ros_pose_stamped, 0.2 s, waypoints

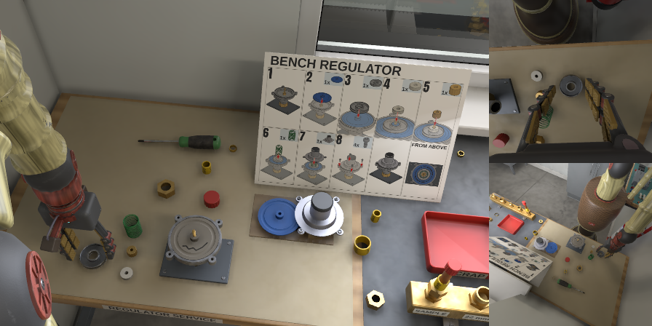R 431 159 37, 1 0 -100, 6 100 0, 66. Camera -37 -179 950, 61 4 -79, 7 -100 1
pose: {position: {x: 0.4307, y: 0.1595, z: 0.0372}, orientation: {x: 0.028, y: 1.000, z: 0.000, w: 0.004}}
gripper: {position: 0.0665}

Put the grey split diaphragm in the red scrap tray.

pose: {position: {x: 0.4300, y: 0.1586, z: 0.0747}, orientation: {x: 0.028, y: 1.000, z: 0.000, w: 0.003}}
gripper: {position: 0.0305}
